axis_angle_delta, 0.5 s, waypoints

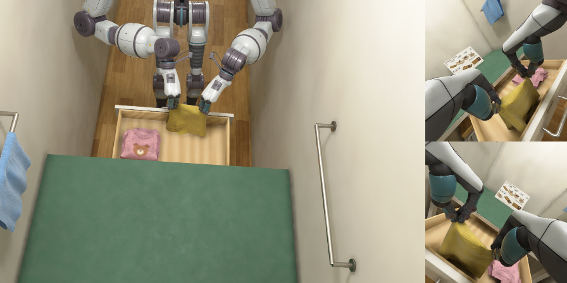R 468 -44 891, 23 2 -97, 97 3 23, 0, tips 17 43 152, 27 59 153, 7 58 153. L 481 93 892, 14 -14 -98, -83 52 -20, 0, tips 20 -54 151, 29 -68 155, 6 -63 152. Base. Camera 1405 -96 2385, -45 13 -88, 6 99 11

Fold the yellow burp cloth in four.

right position: 0.7 -0.1 -1.3; rotation: -0.54 0.84 -0.07 0.2; thumb: 0.7 2.5 -0.9; index: 0.1 -1.5 -0.7; middle: 0.0 -0.5 -0.3
left position: 0.8 -0.1 -1.4; rotation: 0.23 0.22 -0.95 0.4; gripper: 0.1; thumb: 0.3 -1.9 -0.8; index: -0.1 1.8 -0.7; middle: 0.0 0.2 -0.1
base: 0.0 0.0 0.0
